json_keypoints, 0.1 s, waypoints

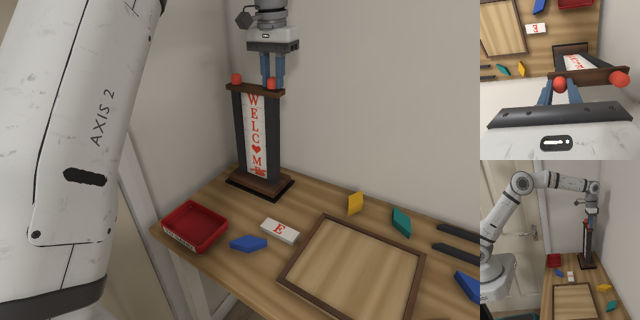R 691 115 329, 0 0 -100, 11 99 0, 27. Base. Camera 113 -180 526, 68 49 -54, 54 -84 -8
{"arm": {"points": [690.5, 114.7, 448.8, 688.2, 91.7, 328.8, 693.2, 138.0, 328.8]}, "base": [0.0, 0.0, 0.000]}

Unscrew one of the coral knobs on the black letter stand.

{"arm": {"points": [689.9, 114.8, 447.7, 689.2, 87.6, 327.6, 691.1, 142.2, 327.7]}, "base": [-0.2, 0.0, 0.000]}
